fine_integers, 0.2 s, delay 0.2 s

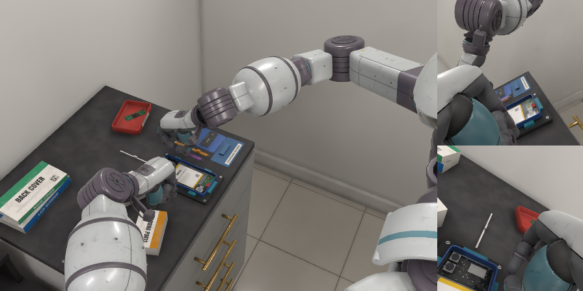R 748 -105 932, 7 0 -100, 99 -10 7, 0, tips 24 44 133, 27 69 135, 9 55 79. L 654 68 978, -9 -28 -96, -3 96 -28, 0, tips 30 -54 100, 26 -60 154, 8 -54 93. Base. Camera 218 628 1911, 32 -60 -73, -88 -47 0
74814,-10498,93170,22985,20696,771,0,2423,4445,13287,2741,6950,13520,904,5535,7853,65366,6771,97828,247,-30206,4335,0,3005,-5402,9996,2596,-5997,15364,802,-5398,9333,0,0,0

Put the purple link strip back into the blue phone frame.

70790,-7023,92462,22982,20701,718,0,2441,4961,13029,2814,6493,13244,904,5551,7815,65357,6809,97885,265,-30204,4362,0,3017,-5512,9983,2582,-6109,15367,890,-5370,9336,1,-5,-2
